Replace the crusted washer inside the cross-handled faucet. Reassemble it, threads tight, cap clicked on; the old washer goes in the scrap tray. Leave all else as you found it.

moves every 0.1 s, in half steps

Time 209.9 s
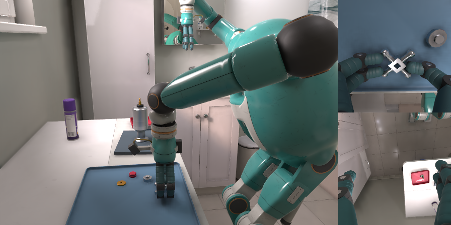C516 R520513572500600500507500400126t500425646i512574647m488574647e563486626 L497595395500600500493500600033t500526630i512476631m488476631e553507356

Li500505500m500499500
Li500505500m500498500
Lt500497499i500501499m500501499
Lt500494499i500501499m500505499
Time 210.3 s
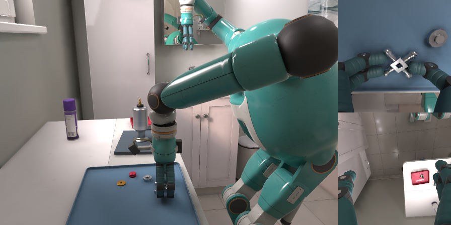C516 R520513572500600500507500400126t500425646i512574647m488574647e563486626 L497595395500600500493500600033t500529629i512481631m488476630e553507356

hold
L500498500t500495499i500503499m500505499
L501486501t500495498i500504498m500505498
L500472503500498500500
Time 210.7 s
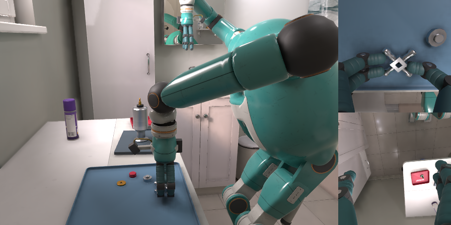C516 R520513572500600500507500400126t500425646i512574647m488574647e563486626 L497593396500600500493500600031t500527629i512480631m488477631e553506356

L497458511t500494498i500505498m500507498
L495446521500498500500t500494498i500506498
L488436538500498500500t500493498m500508497
L485432552500496500500t500492497i500507497
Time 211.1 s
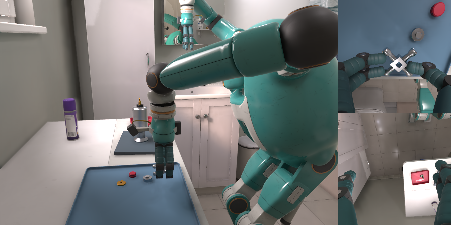C516 R520513572500600500507500400126t500425646i512574647m488574647e563486626 L495582400500600500492500600030t500526629i512480631m488478631e553503357

L480432567m500508496
L478436577
L478440582500498500500e438494532
L477446585e434488541
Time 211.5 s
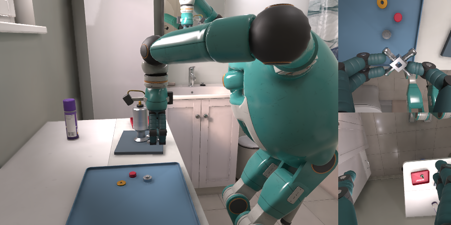C516 R520513572500600500507500400126t500425646i512574647m488574647e563486626 L491568416499600500490500599030t500526629i512480631m488478631e542502362

Re500498500 L476450589501498499500
L473454589501496499500
L476466589
L471458593e435486565
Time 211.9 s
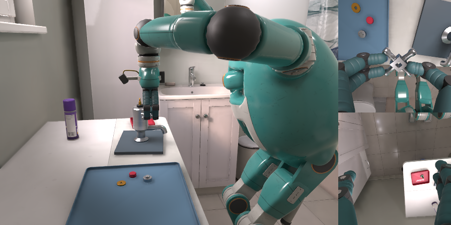C516 R520513572500600500507500400126t500425646i512574647m488574647e563486626 L485558436500600500488500599030t500526629i512480631m488478631e526501374

L473466595500498500500e435482575
L474470594e441486578
L473474592501498501500
L474480588501496501500
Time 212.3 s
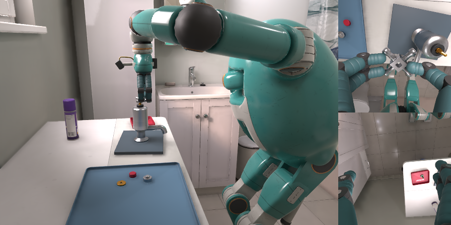C516 R520513572500600500507500400126t500425646i512574647m488574647e562486626 L479551457500600500486500599030t500526629i512480631m488478631e513498391

L479488575
L483496561
L486504545501498501500
L490508531501496501500
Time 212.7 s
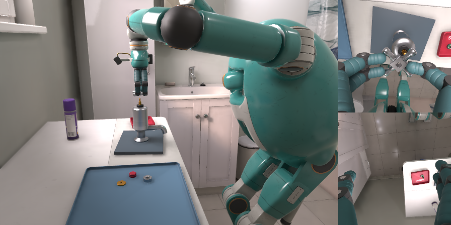C516 R520513572500600500507500400126t500425646i512574647m488574647e562486626 L475550471500600500484500599030t500526629i512480631m488478631e507498404

L494510517
L498510507500498500500
L501508501
hold
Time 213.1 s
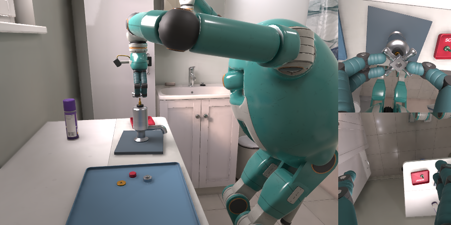C516 R520513572500600500507500400126t500425646i512574647m488574647e562486626 L475552474500600500482500598030t500526629i512480631m488478631e506499406

L500500500t500492498m500509496
hold
hold
L500500500500504500500
